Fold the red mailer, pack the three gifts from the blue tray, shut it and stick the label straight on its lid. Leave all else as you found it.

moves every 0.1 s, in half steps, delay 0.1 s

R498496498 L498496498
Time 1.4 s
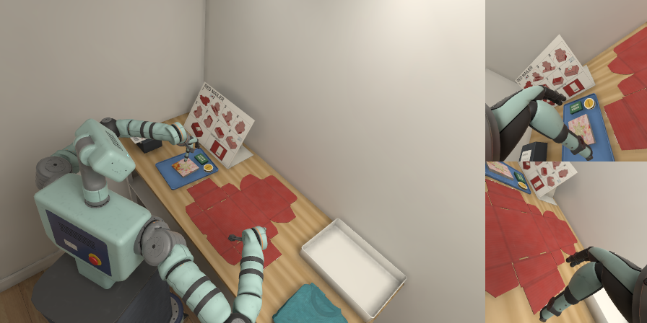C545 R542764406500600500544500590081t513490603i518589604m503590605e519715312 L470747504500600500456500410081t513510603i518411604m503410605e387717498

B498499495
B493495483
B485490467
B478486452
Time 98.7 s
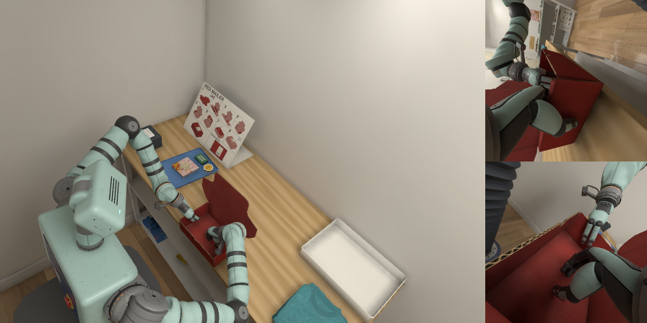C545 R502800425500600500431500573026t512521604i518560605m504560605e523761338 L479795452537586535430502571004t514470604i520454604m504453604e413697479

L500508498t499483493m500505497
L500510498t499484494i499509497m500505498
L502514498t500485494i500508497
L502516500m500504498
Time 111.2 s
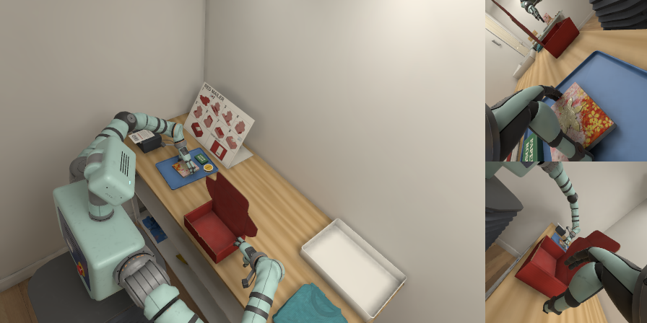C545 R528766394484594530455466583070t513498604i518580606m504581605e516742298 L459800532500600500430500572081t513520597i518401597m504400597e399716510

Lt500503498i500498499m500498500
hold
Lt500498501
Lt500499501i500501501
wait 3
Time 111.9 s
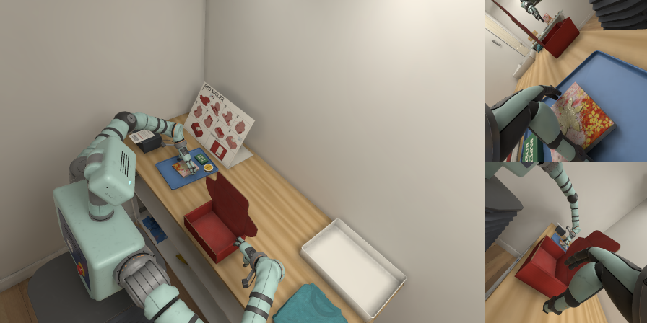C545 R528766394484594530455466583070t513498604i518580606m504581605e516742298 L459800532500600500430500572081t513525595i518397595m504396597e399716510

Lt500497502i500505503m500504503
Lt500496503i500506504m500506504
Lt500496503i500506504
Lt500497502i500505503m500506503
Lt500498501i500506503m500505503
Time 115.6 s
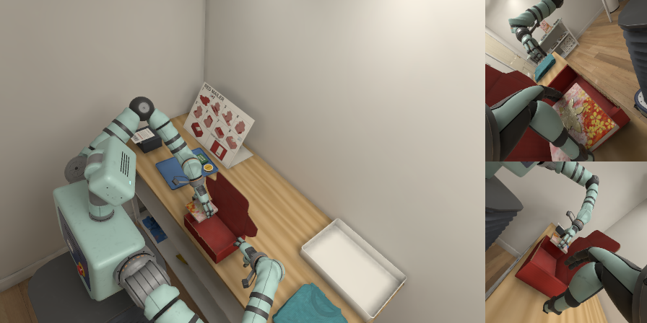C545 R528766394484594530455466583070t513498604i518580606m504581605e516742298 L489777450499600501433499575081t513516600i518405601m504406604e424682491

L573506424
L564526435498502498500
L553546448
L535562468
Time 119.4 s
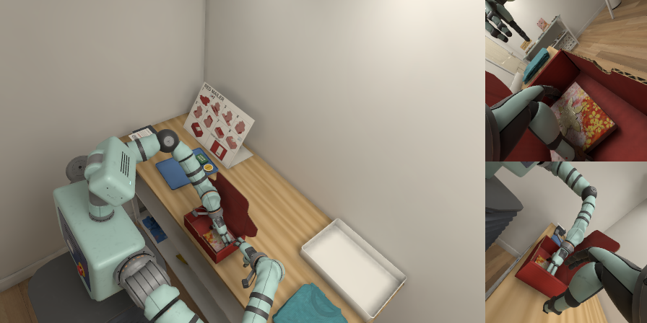C545 R528766394484594530455466583070t513498604i518580606m504581605e516742298 L508800431500600500434500576081t512523596i518399597m503398598e449705475

L498462500
L490438503502498498500
L483420510502494498500
L468418523502490500500
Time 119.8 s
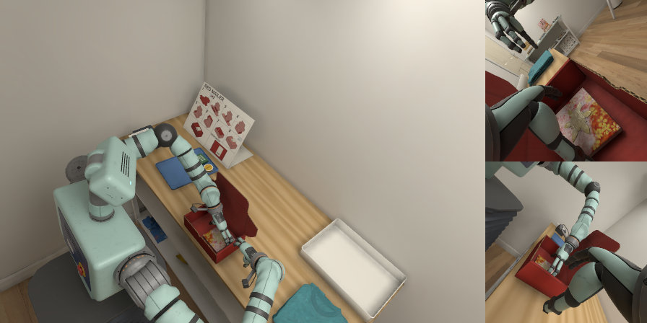C545 R528766394484594530455466583070t513498604i518580606m504581605e516742298 L507791431501600501433500575081t512523596i518399597m503398598e447698474

L452426539502486500500
L439450557502484500500
L429474572504482500500
L424488580504480500500
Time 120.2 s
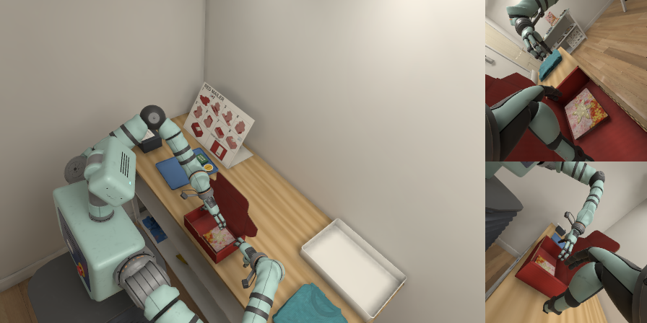C545 R528766394484594530455466583070t513498604i518580606m504581605e516742298 L496778441502600503426499567081t512523596i518399597m503398598e437681479

L422494582504480500500
L422498584504482500500
L424502586504482500500
L433508589506480499500
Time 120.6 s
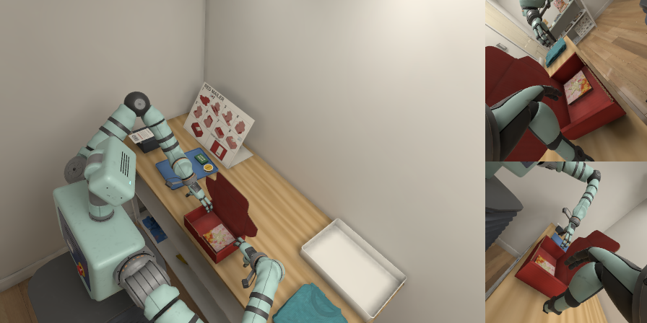C545 R528766394484594530455466583070t513498604i518580606m504581605e516742298 L480777459503600506417499555081t512523596i518399597m503398598e422675489

L445512592506480499500
L470512598504480500500
L494510601504480500500
L515506605506482499500
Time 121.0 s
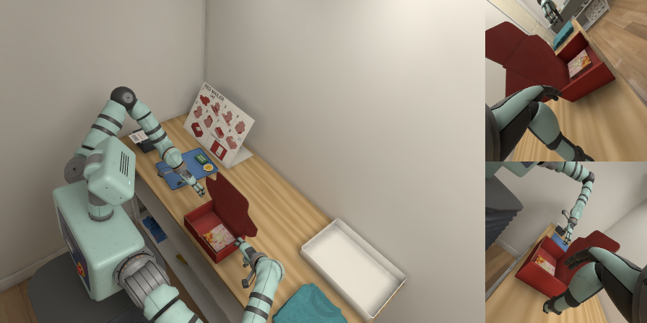C545 R528766394484594530455466583070t513498604i518580606m504581605e516742298 L471779480503600509409499542081t512523596i518399597m503398598e407677497

L529506606506482497500
L535504605506480497500
L535504605506480497500e510538515
L535504605506480497500
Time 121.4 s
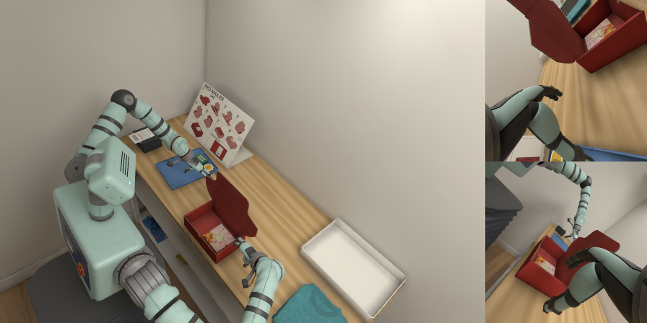C545 R528766394484594530455466583070t513498604i518580606m504581605e516742298 L478781503502599512404498529081t512523596i518399597m503398598e405683501

L533504605506480497500
L534506599506482497500
L531510589506482497500
L523514564504486496500
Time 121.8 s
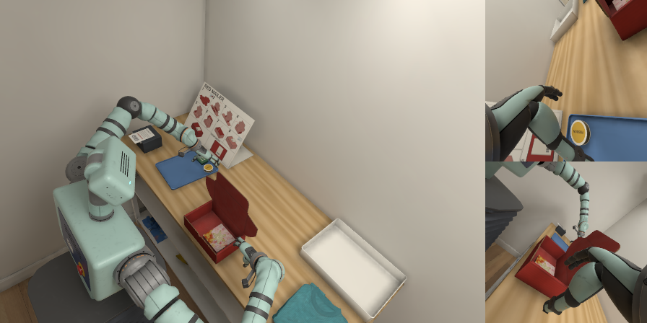C545 R528766394484594530455466583070t513498604i518580606m504581605e516742298 L485783526501599516401499515081t512523596i518399597m503398598e408692504

L512514539504490496500
L506508517502494498500
L500502504
hold
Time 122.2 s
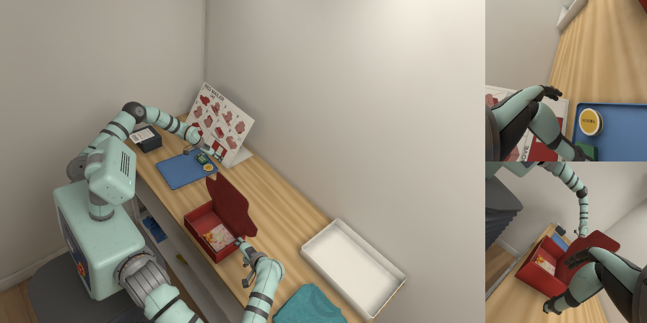C545 R528766394484594530455466583070t513498604i518580606m504581605e516742298 L488786534501599517400500508081t512523596i518399597m503398598e412698504

L498498498502500500500
hold
hold
L498500500t500496503i500506504m500506504
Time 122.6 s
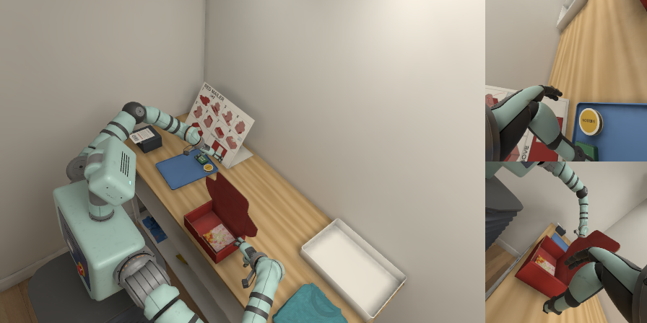C545 R528766394484594530455466583070t513498604i518580606m504581605e516742298 L488786534501598518400500508081t512523596i518399597m503398598e412698504

L498504498t500489507i500512507m500512507
L498508498t500489507i500513507m500513507
L498512498t500491505i500513505m500513504
L498514498t500491503i500511502m500512501
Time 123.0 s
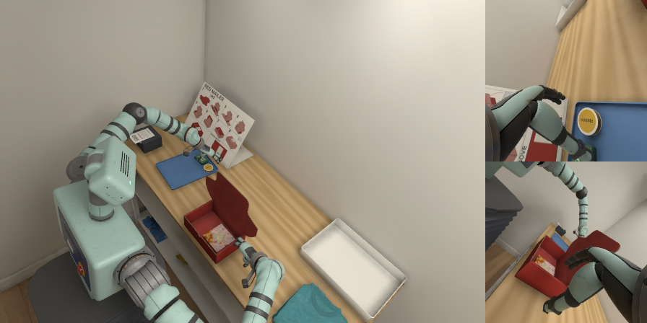C545 R528766394484594530455466583070t513498604i518580606m504581605e516742298 L488788534501598518400500508081t512513602i518410604m503409605e412699504

L500512498t500488502i500508501m500512500
L498512498t500489501i500506500m500505500
L498514500t500494500i500505500m500505500
L498512500t500496500m500502500
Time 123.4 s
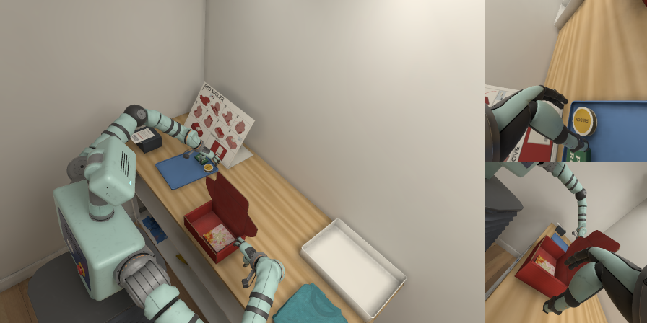C545 R528766394484594530455466583070t513498604i518580606m504581605e516742298 L488792534501598517400500508067t512501605i518421605m503421605e413702505

L498512498i500503500m500503500
L498516498t501491501i500506501m500504500
L498516498t500499500i500499500m500501500
L498518498i500498500m500499500
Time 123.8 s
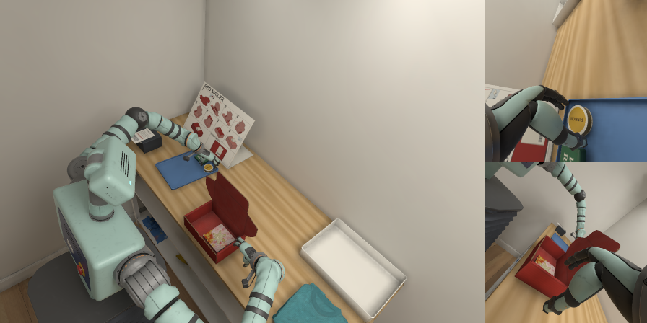C545 R528766394484594530455466583070t513498604i518580606m504581605e516742298 L488795534501598518400500508057t513496605i518426606m503425605e413705505

L496518500
L498512500i500499500
L498504498
hold
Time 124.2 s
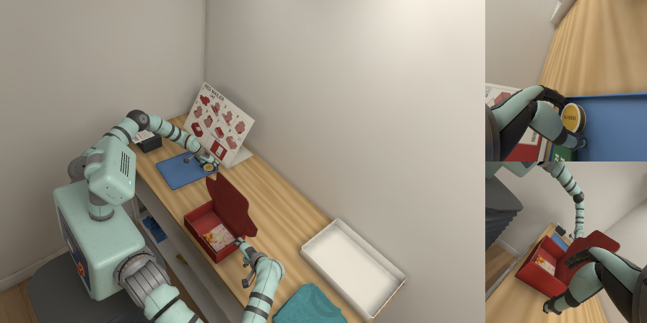C545 R528766394484594530455466583070t513498604i518580606m504581605e516742298 L488799534501598517400500508062t512498605i518423605m503424605e414709505

hold
Lt500496500i500505500m500505500
hold
Lt500496500i500505500m500505500
Lt500496500i500505500m500505500
Lt500496500i500505500m500505500
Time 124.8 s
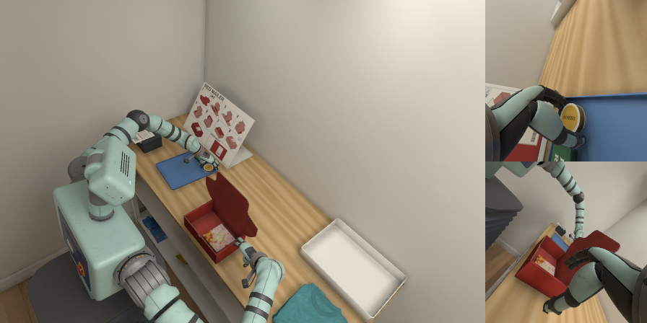C545 R528766394484594530455466583070t513498604i518580606m504581605e516742298 L488799534501598518400500508054t513494605i518428605m503428605e414709505

Li500505500m500505500
Lt500496500i500505500m500505500
Lt500496500i500505500m500505500
Lt500501500i500502500m500505500
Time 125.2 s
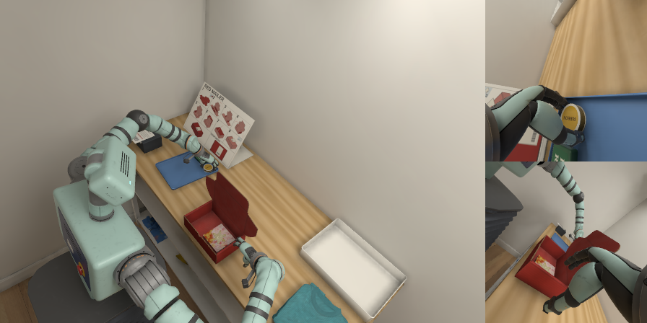C545 R528766394484594530455466583070t513498604i518580606m504581605e516742298 L488799534501598518400500508045t513491605i518433605m503434605e414709506

Lt500497500m500501500
Lt500492499i500504499m500501499
Lt501486498i500507499m500502499
Lm500503499
Lt501487499i500509499m500506499
